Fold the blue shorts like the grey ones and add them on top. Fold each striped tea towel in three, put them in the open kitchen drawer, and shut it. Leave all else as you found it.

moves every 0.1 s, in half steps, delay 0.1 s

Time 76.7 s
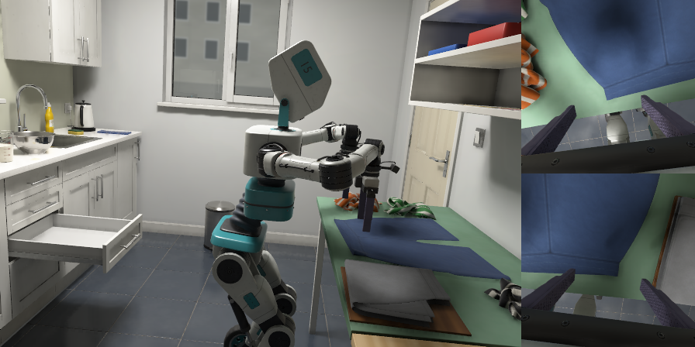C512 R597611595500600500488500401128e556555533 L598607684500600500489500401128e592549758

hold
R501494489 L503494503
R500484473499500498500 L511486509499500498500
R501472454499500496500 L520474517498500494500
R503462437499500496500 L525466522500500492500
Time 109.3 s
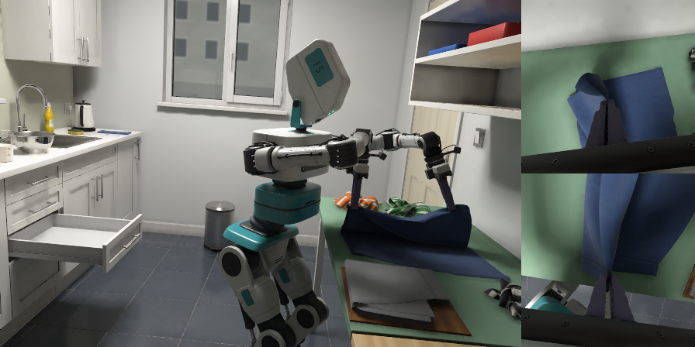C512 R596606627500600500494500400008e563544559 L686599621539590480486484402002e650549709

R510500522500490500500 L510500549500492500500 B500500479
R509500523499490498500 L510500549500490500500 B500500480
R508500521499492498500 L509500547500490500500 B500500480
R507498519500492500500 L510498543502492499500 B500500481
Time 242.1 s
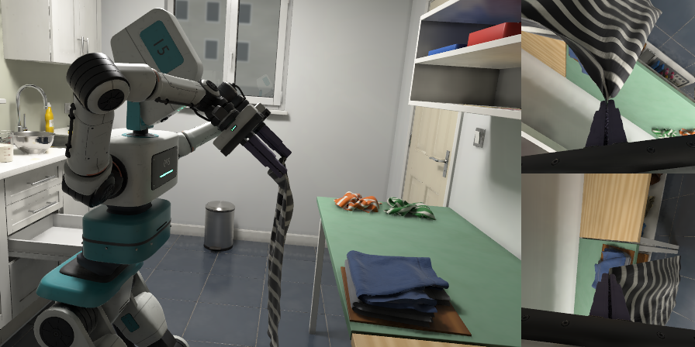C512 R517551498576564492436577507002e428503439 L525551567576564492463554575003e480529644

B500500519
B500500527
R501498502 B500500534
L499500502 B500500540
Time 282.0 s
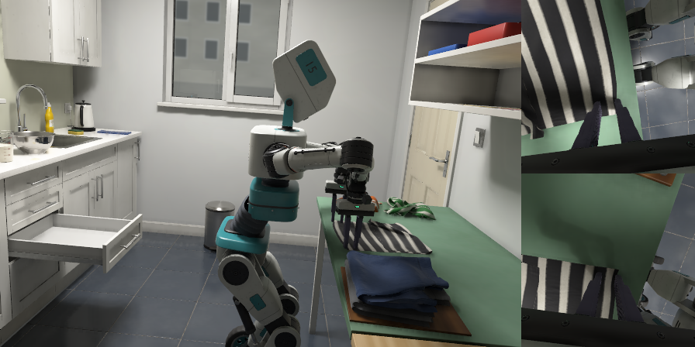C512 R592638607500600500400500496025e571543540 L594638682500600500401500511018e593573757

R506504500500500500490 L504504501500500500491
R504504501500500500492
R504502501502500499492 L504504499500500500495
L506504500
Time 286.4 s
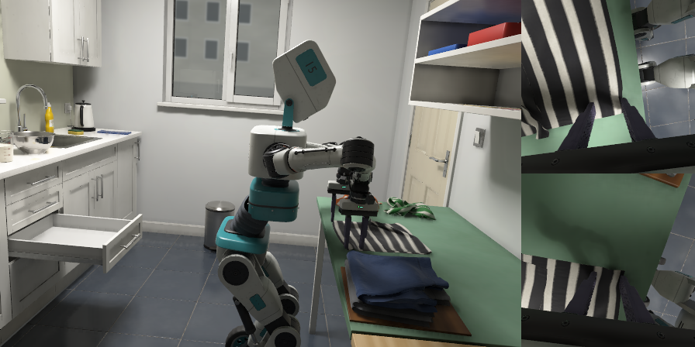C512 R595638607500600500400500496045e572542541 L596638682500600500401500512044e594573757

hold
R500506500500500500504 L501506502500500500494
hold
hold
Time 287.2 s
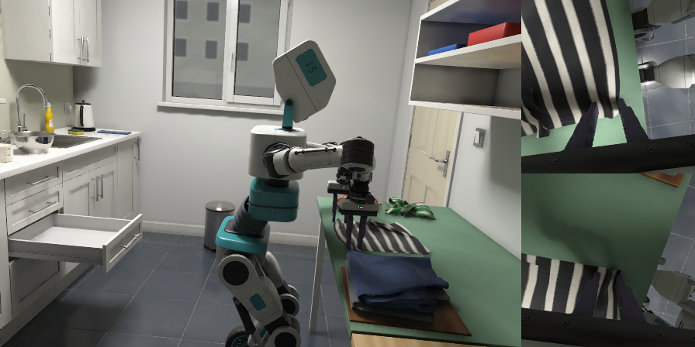C512 R595638607500600500400500496039e572542541 L596638682500600500401500512039e594573757

R500506500500500500500
hold
hold
R500500500 L500500500
hold
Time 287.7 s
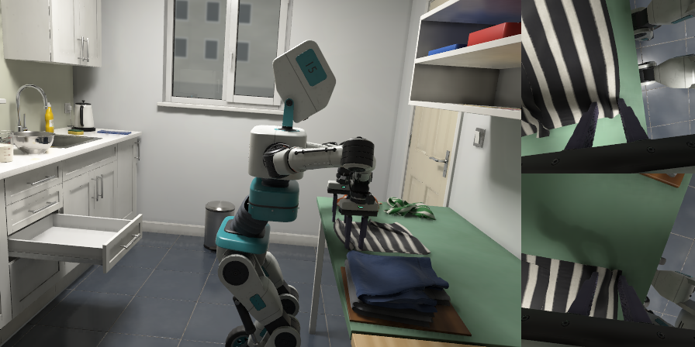C512 R595638607500600500400500496039e572542541 L596638682500600500401500512039e594573757

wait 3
R500504500500500500491 L500504500500500500493
R500504500500500500490 L500504500500500500490
R500504500500500500490 L500504500500500500490
hold
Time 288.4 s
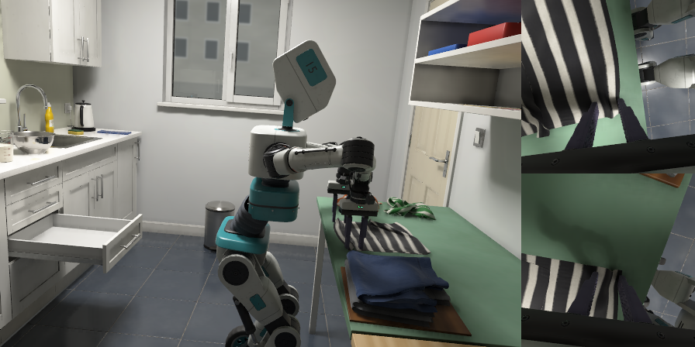C512 R595638607500600500400500496034e572542541 L596638682500600500401500512031e594573757

R500504500500500500495 L502504499500500500497
hold
hold
hold
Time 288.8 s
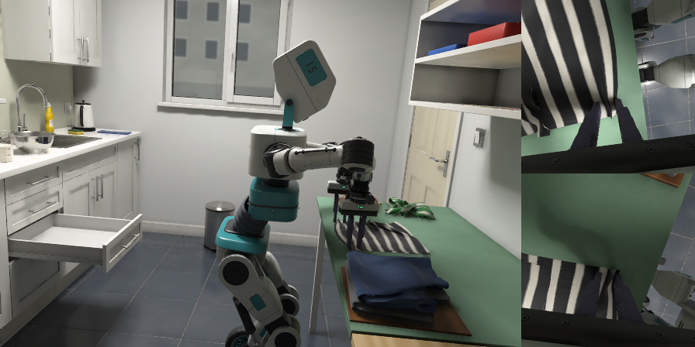C512 R595638607500600500400500495025e572542541 L596638682500600500401500512027e594573757

hold
R502504499500500500493 L500504500500500500491
hold
R500504500500500500493 L500504500500500500494
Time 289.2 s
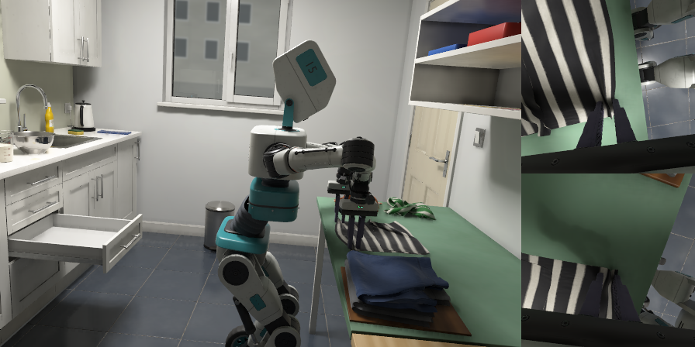C512 R595638607500600500400500495019e572542541 L596638682500600500401500512018e594573757

hold
hold
R500504500500500500495 L500504500500500500495
hold
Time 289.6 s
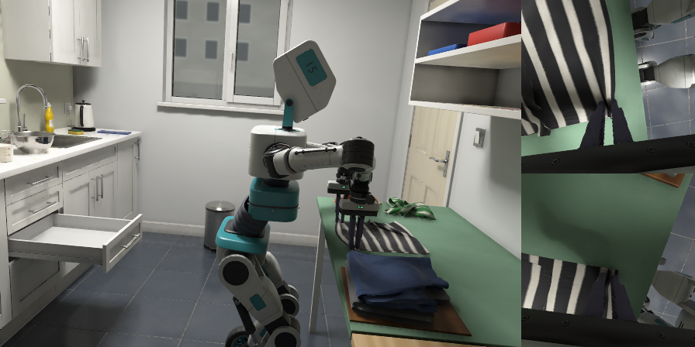C512 R595638607500600500400500495006e572542541 L596638682500600500401500512006e594573757

hold
R502504499500500500495 L502504501500500500495
hold
hold
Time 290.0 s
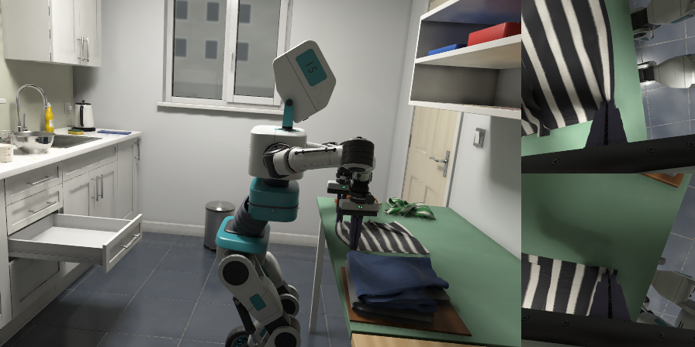C512 R594638607500600500400500495002e572542541 L596638682500600500401500512003e594573757

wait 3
R504494499 L506494500
R508482500501500498500 L509482502499498498500
R510468499501500496500 L511468501499498496500
R513460501500502494500 L513458501500500494500
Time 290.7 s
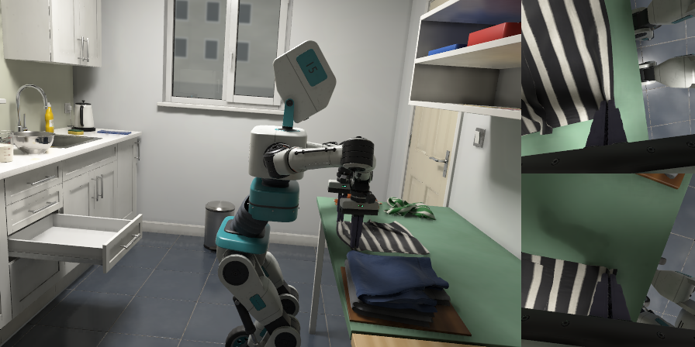C512 R596635607502600500400502495002e571541540 L597635682501600500401501511003e594571757

R519458501498502494500 L518458499500500494500
R525460499499500496500 L525460499500500494500
R527460500501500496500 L529462500499498496500
R527462499500502494500 L529462498499498496500
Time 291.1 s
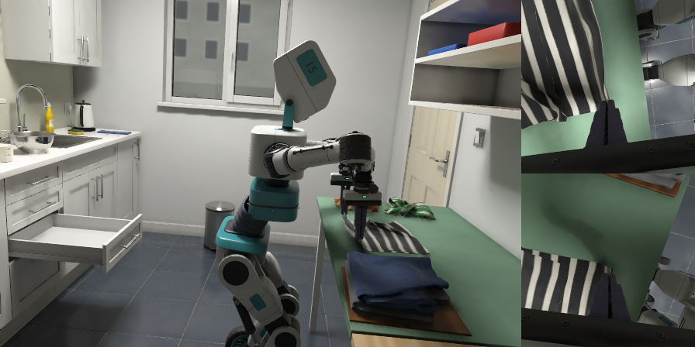C512 R600626607506600500400506496002e569537540 L602626682506600500401506511003e595566757

R529464500 L531464499
R531468499499502498500e501482510 L533468499501500498500
R535474500 L537472500
R539476499500502500500 L537476500500498500500
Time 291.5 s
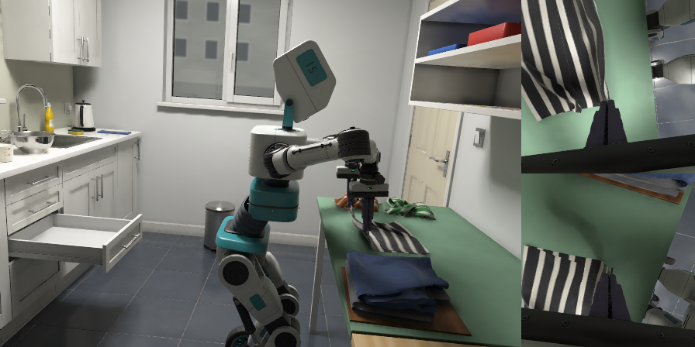C512 R606618607508600500400508498002e569534542 L609618682508600500401508510003e596563755

R539478499501502502500 L539478499
R540478501 L541478499501498502500
R540480501501502502500 L542480500
R539482499499502504500 L542482500499498504500
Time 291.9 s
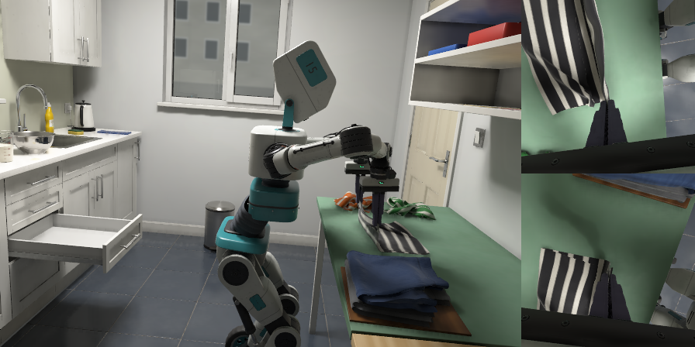C512 R615613607507600500400507499002e572533545 L617613681506600500401506509003e597561753

R539490499500502506500 L541490499500498506500
R542500500500502508500 L543500498500498506500
R544508500500502508500e517506514 L544506500500500508500e509496481
R542508500500502508500e527506530 L544508500500500508500e510494478
